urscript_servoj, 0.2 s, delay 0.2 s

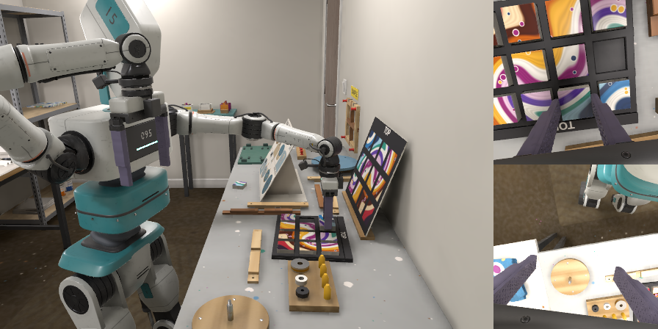R joints -19 133 58 115 -40 95 -123, 306 -212 368, 0 0 -100, 0 100 0, 128. L joints 83 31 -89 49 -92 83 -146, 614 305 47, 0 -1 -100, -26 96 -1, 50. Torso joints 391. Base. Camera 832 -865 633, -38 87 -31, 92 39 -4
servoj([-0.3361, 2.3267, 1.0137, 2.0128, -0.7037, 1.6626, -2.1427]) # right
rq_move(0) # right
servoj([1.4435, 0.5344, -1.5594, 0.8548, -1.6136, 1.4563, -2.5527]) # left
rq_move(155) # left
set_torso([0.391])
set_base([0.000, 0.000, 0.0000])

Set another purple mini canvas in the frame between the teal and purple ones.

servoj([1.4402, 0.5341, -1.5609, 0.8522, -1.6158, 1.4524, -2.5596]) # left
rq_move(167) # left
set_base([0.000, 0.000, -0.0001])
